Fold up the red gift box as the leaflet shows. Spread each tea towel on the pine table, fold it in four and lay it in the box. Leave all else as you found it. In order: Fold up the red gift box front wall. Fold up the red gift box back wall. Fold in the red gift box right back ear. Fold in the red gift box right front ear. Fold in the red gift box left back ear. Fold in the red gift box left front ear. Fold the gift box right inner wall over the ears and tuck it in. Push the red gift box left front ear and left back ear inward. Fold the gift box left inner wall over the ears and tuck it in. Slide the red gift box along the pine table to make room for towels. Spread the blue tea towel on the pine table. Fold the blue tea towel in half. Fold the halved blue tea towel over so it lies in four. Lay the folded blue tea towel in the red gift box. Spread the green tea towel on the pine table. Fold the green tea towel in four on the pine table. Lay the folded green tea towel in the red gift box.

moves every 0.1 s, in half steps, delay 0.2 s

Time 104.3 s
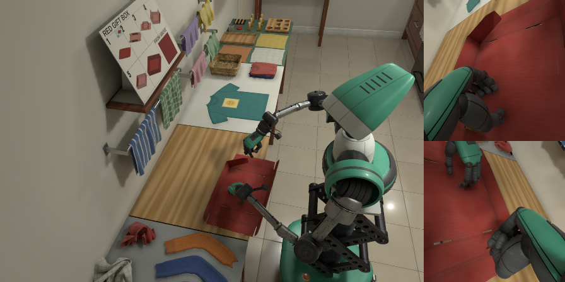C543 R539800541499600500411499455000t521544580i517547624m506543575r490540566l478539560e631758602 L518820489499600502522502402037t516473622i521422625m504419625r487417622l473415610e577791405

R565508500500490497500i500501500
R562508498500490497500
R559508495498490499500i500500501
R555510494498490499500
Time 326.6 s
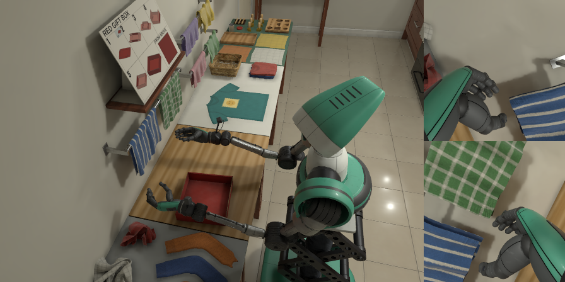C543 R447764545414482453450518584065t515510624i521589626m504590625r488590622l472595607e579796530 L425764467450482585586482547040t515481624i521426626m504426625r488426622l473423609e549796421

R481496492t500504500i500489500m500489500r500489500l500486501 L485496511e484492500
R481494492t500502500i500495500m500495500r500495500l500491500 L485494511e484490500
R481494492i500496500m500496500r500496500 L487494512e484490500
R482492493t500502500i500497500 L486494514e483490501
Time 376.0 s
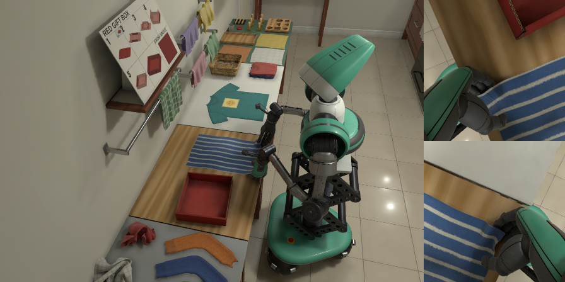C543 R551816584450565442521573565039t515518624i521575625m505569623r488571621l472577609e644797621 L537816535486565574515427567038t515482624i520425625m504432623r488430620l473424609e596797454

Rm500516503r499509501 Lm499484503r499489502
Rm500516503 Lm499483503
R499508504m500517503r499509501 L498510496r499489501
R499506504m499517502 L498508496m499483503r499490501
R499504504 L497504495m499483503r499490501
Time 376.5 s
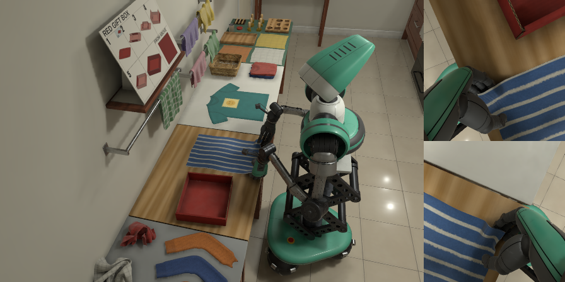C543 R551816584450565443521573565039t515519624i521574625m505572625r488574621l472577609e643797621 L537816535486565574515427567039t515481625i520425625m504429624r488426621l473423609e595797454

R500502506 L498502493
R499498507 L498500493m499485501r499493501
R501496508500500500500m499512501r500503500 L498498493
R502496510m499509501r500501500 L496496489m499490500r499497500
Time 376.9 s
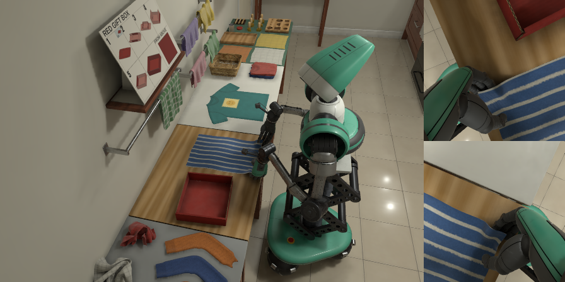C543 R551815585451565443521573565042t515519624i521574625m504577626r487579622l472577609e643797621 L537815534486566574514427567042t515481625i520425625m504423626r487421622l473423609e595797454

R502494513m499505501r500495500 L496496486m500493500r500500499
R504492517m499502501r500494500 L494494482m500497500r501505499
R505490522m500498500 L492492478m500501500r501507500
R505486525500500503500m501491499 L491486477502500501500m500506500
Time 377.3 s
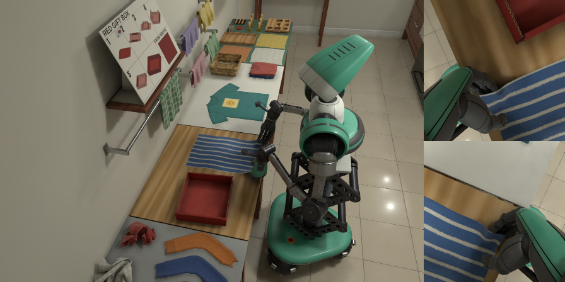C543 R551813587451565443521573565046t515519624i521574625m503586627r487579622l472577609e644797622 L536813532486566574515427567046t515481625i520425625m503415626r487418622l473423609e596796453

R505482525502500504500m501490498r500499500 L489480475502500504500m501510499
R502476525502500504500 L488476477502500507500m501509499e498488477
R497474526502498504500m500496499 L487474478502502507500e494488479
R490476521505492504500 L485474487498508506500e485492487
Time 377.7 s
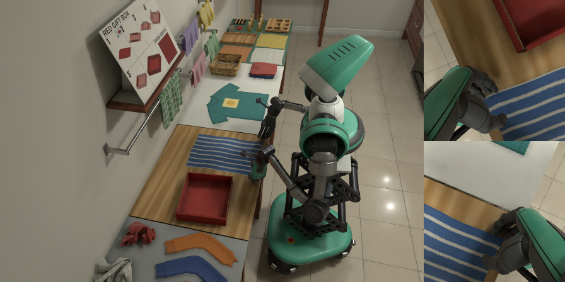C543 R552810592449565443520573566041t515519624i521574625m504577626r487576622l472577609e646795624 L534810527485565575516427566043t515481625i520425625m504422626r488424622l473423609e596794449

R488478511509486505500 L483476496494514508500
R484478507515478504500 L481480505491524511500
R478478505517470504500 L477480509488530511500
R469480505519466503500 L470480514485532511500
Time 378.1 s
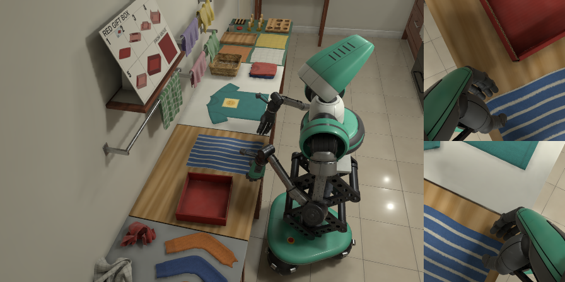C543 R550805596451566443512570570040t515519624i521574625m504574625r487575622l472577609e642794628 L531805525487566574525430567041t515481625i520425625m504425625r488425622l473423609e591792447

R464482506517466501500 L466480516484534513500
R459482508517466501500 L462480517487534512500
R455482507519468503500e443480530 L458480519487534512500
R452482507519468503500 L456482521487534512500
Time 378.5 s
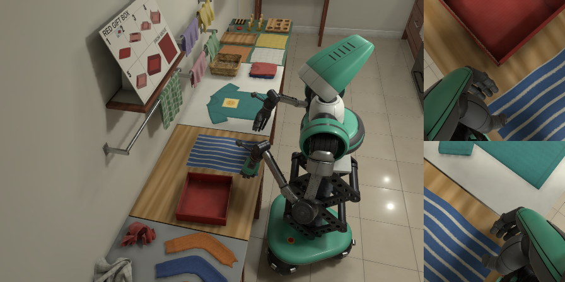C543 R544801597464573441493561579040t515519624i521574625m504574625r487575622l472577609e631791634 L525801527498573568547440565041t515481625i520425625m504425625r488425622l473423609e579790448

R450484507519466503500 L455484522485532511500
R447484507517466504500 L452484523485532511500
R451486506516470503500 L455486522487530512500
R471492504509484502500 L473492514494518508500
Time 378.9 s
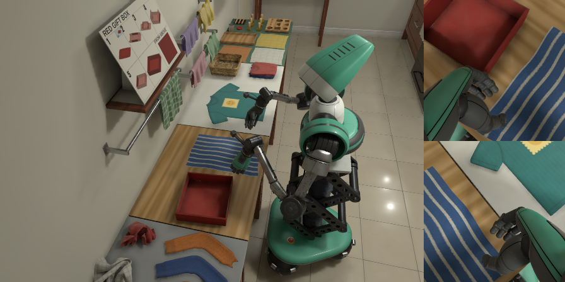C543 R534798598477580445471549583040t515519624i521574625m504574625r487575622l472577609e619787639 L516798531508580559566451557041t515481625i520425625m504425625r488425622l473423609e567786452

R492496501504494501500
R501498498502500501500
hold
R496500502502498501500 L496498502499504502500
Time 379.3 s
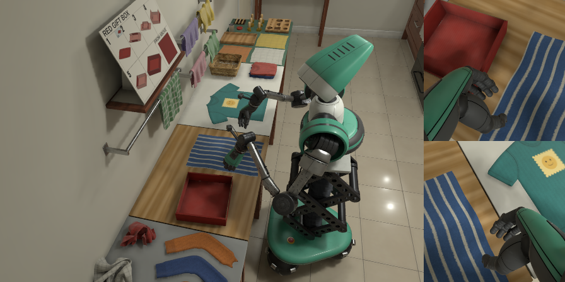C543 R529797599482583448461543582040t515519624i521574625m504574625r487575622l472577609e615785639 L511797533511583555574457551041t515481625i520425625m504425625r488425622l473423609e563785454

R476496503507486501500 L477496512493516505500
R456492505514474502500 L460492519488526511500
R446492505519468503500 L452492523487532512500
R448494506519466503500 L454494521487534512500
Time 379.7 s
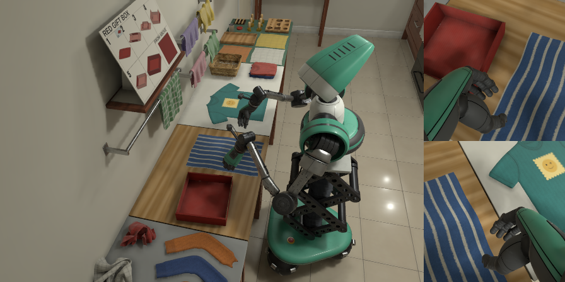C543 R526796599485585450456540580040t515519624i521574625m504574625r487575622l472577609e611784640 L508796535513585551579460547041t515481625i520425625m504425625r488425622l473423609e560783456

R452496504516468503500 L456496521487532512500
R455498504516470503500 L459496521487530512500
R454500505515472504500 L459498518488528511500
R452502504515474504500 L458502519491526511500
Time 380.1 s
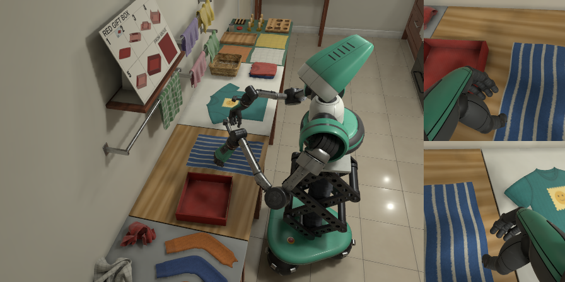C543 R515795600494591458437529572040t515519624i521574625m504574625r487575622l472577609e602780640 L498795539516591539591472530041t515481625i520425625m504425625r488425622l473423609e553779460

R453504503515474504500 L458506519491524511500
R452506501515474504500 L456506518490524512500
R453508503515474504500 L456508518490526512500
R453510503515474504500 L456510521491526511500
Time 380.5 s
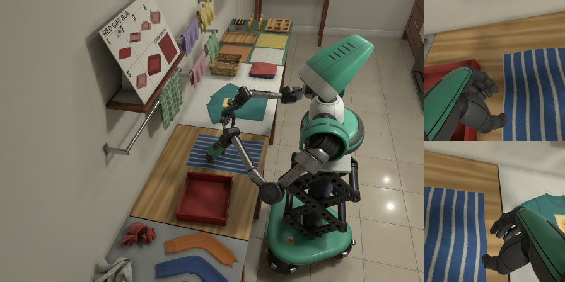C543 R506796601499595468423520560040t515519624i521574625m504574625r487575622l472577609e596777639 L489796542516595528597480513041t515481625i520425625m504425625r488425622l473423609e548776464

R453512503512474505500 L458510519491526511500
R452512504512474505500 L458512519491526511500
R453512503515474504500 L459514518491526511500
R456514502515474504500 L460514516490526512500
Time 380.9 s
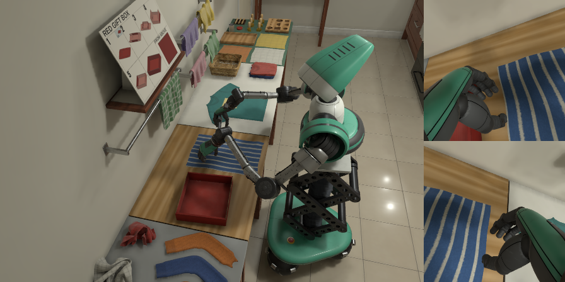C543 R496799602502597478412512546040t515519624i521574625m504574625r487575622l472577609e590774636 L480799546513598518599488495041t515481625i520425625m504425625r488425622l473423609e544773468

R458514504515474504500e478484495 L462514515491526514500e486484514
R459516505513476506500 L463514516493526512500
R461516506512476505500 L464516512491524511500
R464518506510478503500 L468518513492522509500
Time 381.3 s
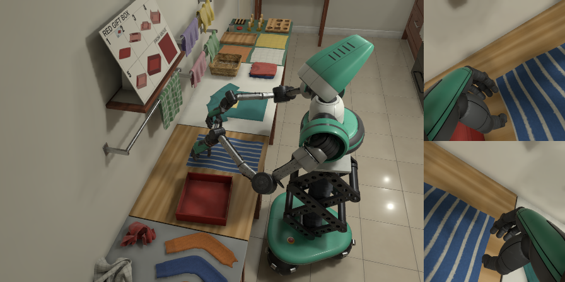C543 R486802603502599489404505529040t515519624i521574625m504574625r487575622l472577609e585771634 L471802549507599509597495477041t515481625i520425625m504425625r488425622l473423609e541770472

R465518507509484502500 L470518511495516506500
R468520510506490502500 L471520510496510505500
R469524508503492503500 L472524508498506506500
R471526510503494503500 L475528508499506504500
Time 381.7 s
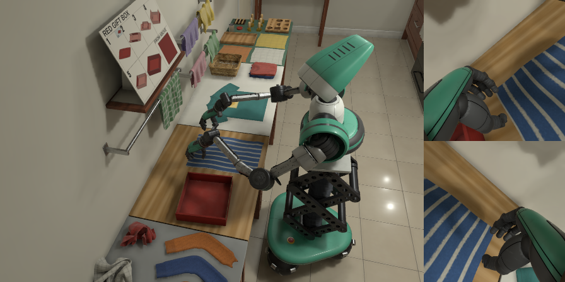C543 R478806605502600496401502516040t515519624i521574625m504574625r487575622l472577609e581769631 L464806551503600502593498463041t515481625i520425625m504425625r488425622l473423609e539768476

R474526507503494503500 L479526506497506503500
R479522506504496501500 L482522506497506503500
R485516503503496503500 L486516504
R489512504 L492512504499502502500
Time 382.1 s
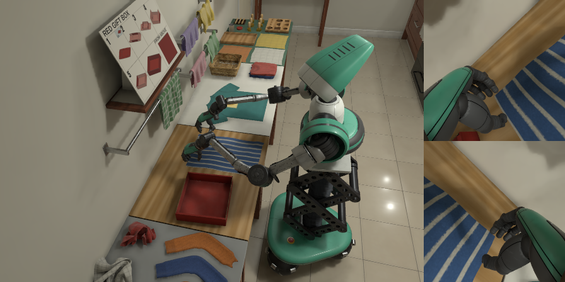C543 R472811606501600499401501511040t515519624i521574625m504574625r487575622l472577609e578768627 L458811552501600500591499459041t515481625i520425625m504425625r488425622l473423609e539768481

R496506502502498501500 L496506502499502502500
hold
R500498500
R500500500
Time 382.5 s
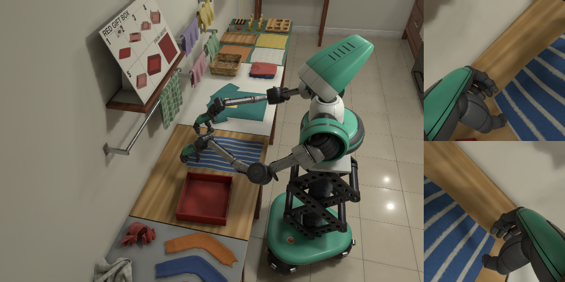C543 R470813607500600500400500509040t515519624i521574625m504574625r487575622l472577609e577768627 L457814553500600499590500457041t515481625i520425625m504425625r488425622l473423609e539768482

hold
R498506499 L499506502
R497510497 L497510503
R496514499 L499514504
R496512499 L499512504
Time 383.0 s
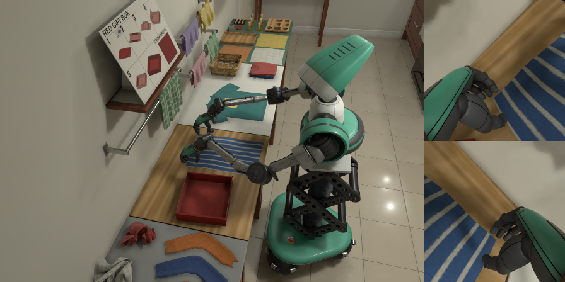C543 R470815607500600500400500509040t515519624i521574625m504574625r487575622l472577609e577768626 L456815553500600500590500457041t515481625i520425625m504425625r488425622l473423609e539768483

R497512497 L499514504
R497512497 L498512506
R498510499 L497510503
R498506499 L500506500
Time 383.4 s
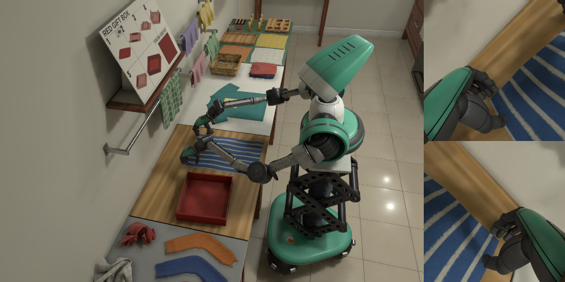C543 R469818606500600500400500509040t515519624i521574625m504574625r487575622l472577609e576769624 L456818554500600500590500457041t515481625i520425625m504425625r488425622l473423609e539769485

R500506500 L501506498
R500506500 L501506498
R502506501 L502506501
R500506500 L502506501
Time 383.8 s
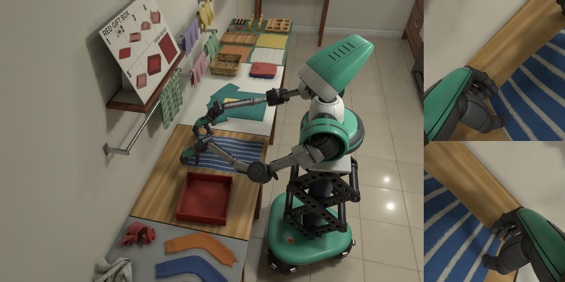C543 R469819606500600500400500509040t515519624i521574625m504574625r487575622l472577609e576769624 L456819554500600500590500457041t515481625i520425625m504425625r488425622l473423609e539769485

R500506500 L500506500
R500504500 L500506500
hold
Li501500500
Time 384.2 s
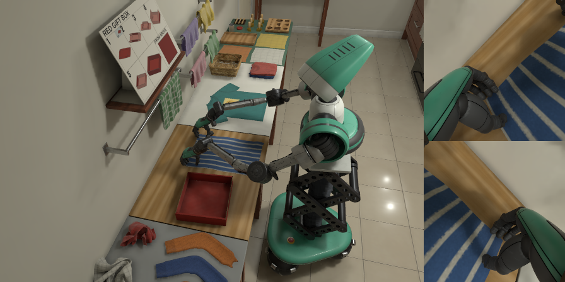C543 R469820606500600500400500509040t515519624i521574625m504574625r487575622l472577609e576769623 L456820554500600500590500457041t515481625i520425625m504426625r488425622l473423609e539769485

R500502500
hold
Rt500503500i500497500m500497500r500496500l500497500 Lt500496499i500502500m500503500r500504499l500503500
R500504500t500505500i500495500m500496500r500495500l500495500 L500504500t500494499i500504500m500505500r500506500l500505500
Rm500496500r500495500 L500506500t500495500
R500506500t500505500i500495500m500496500r500495500l500495500 Li500504500m500505500r500505500l500505500
Rt500505500i500495500m500496500r500495500l500495500 L501506498t500497500i500504500m500504500r500506500l500505500
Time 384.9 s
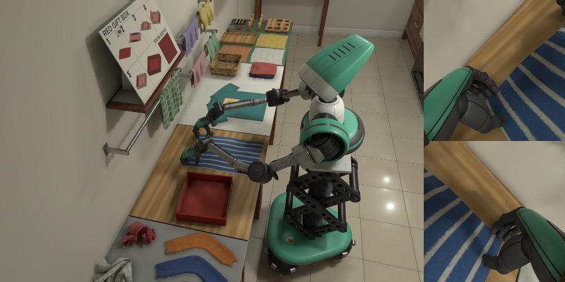C543 R469820606500600500400500509035t515522624i521571625m504571625r487571622l472573609e576769623 L456820554500600500590500457034t515478624i521428625m504429625r488429622l473427609e539769485

Rt500505500i500495500m500496500r500495500l500495500 L501508498t500496500m500504500r500506500l500505500
Rt500505500i500495500m500496500r500495500l500495500 Lt500496500i500503500m500504500r500505500l500505500
R499508502t500506500i500495500m500496500r500495500l500495500 Lt500496500i500503500m500504500r500506500l500505500
Rt500506500i500495500m500496500r500495500l500494500 L498510499t500495500i500503500m500504500r500506500l500505500
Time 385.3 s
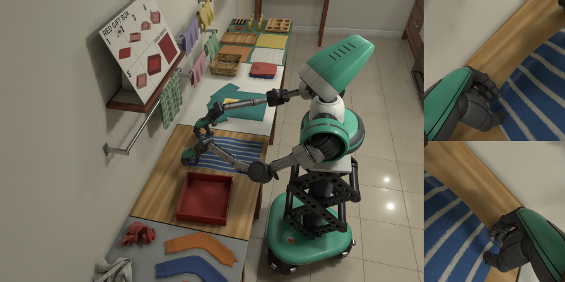C543 R469820606500600500400500509026t515526625i521566625m504567625r487565622l472567609e576769623 L456820555499600500590500457027t515475624i521432625m504433625r488436622l473433609e539770485

Rt500506500i500495500m500496501r500495500l501494500 Li500503500m500504500r500506500l500505500
Rt501506500i500494500m500496501r500495500l501494500 Lt501495500i500503500m499504500r500506500l500505500
Rt501507500i500494500m500495500r500494500l500494500 L500508497t501495500i500503500m499504500r500506500l500505500
Rt501507500i500494500m500494500r500494500l500495500 Lt501494500i500503501m500504500r500506500l500505500
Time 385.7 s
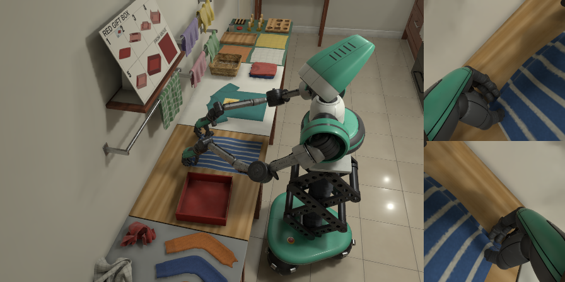C543 R469820606500600500400500509016t514531625i521561626m504562626r487559622l472560609e576769623 L456820555500600500590500457020t514471625i521435625m505438625r488443622l473439609e539769486

R502508501t500507499i500493499m500494499r500494500l500495500 Lt501494500i500503501m500505501r500506499l500505500
Rt500508499i500493499m500494499r500494500l500494500 L498510499t500494500i500504500m500505500r500506499l500505500
Rt500508499i500493499m500494500r500494500l500494500 Lt500494500i500506500m500505500l500505500
Rt500506500 Lt500494500i500506500m500506500r500502500l500505500
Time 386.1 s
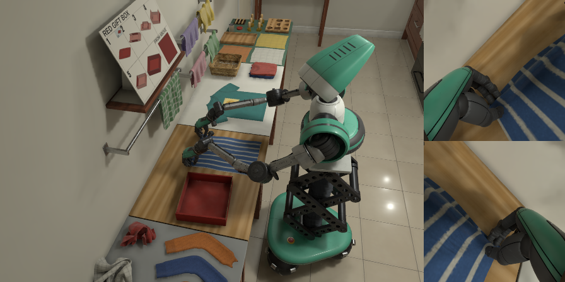C543 R469820606500600500400500509003t515537625i521554626m504555625r487552622l472554609e576770623 L456820555499600500590501457010t515465625i521439626m504443626r488450622l473445609e539769485

Rt500502499i500493498m500494500 Lt500493500i500505500m500505500
Rt500506498i500495499m500498499 L500510497t500492499i500506499m500506499
Rt502524491i498486495m500493496 Lt500493499i500507499m500501499
Rt505540481i497479490m501490494 Lt500497498
